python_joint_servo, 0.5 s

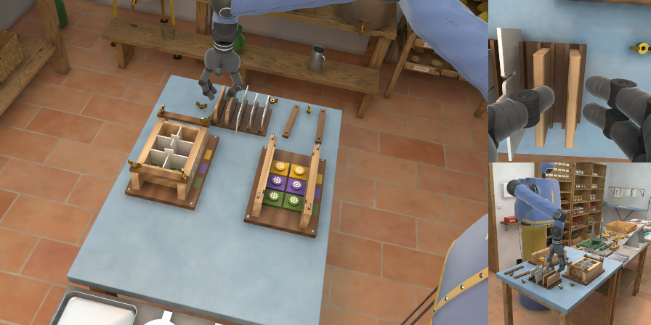R joints 101 37 -125 65 -67 20 104, 942 -464 93, 0 1 -100, 97 26 0, 29, tips 0 -27 176, 15 25 178, -15 25 178. Torso joints 775. Base. Camera 413 602 1108, 24 -62 -75, -89 -45 9
arm.servo_j([1.770, 0.645, -2.183, 1.134, -1.176, 0.351, 1.821])
arm.gripper.move(0.029)
arm.move_thumb(0.000, -0.027, 0.176)
arm.move_index(0.015, 0.025, 0.178)
arm.move_middle(-0.015, 0.025, 0.178)
torso.move(0.775)
base.move(0.000, 0.000, 0.000)

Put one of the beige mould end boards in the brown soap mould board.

arm.servo_j([1.750, 0.637, -2.181, 1.123, -1.164, 0.335, 1.824])
arm.gripper.move(0.022)
arm.move_thumb(0.000, -0.024, 0.176)
arm.move_index(0.015, 0.022, 0.178)
arm.move_middle(-0.015, 0.022, 0.178)
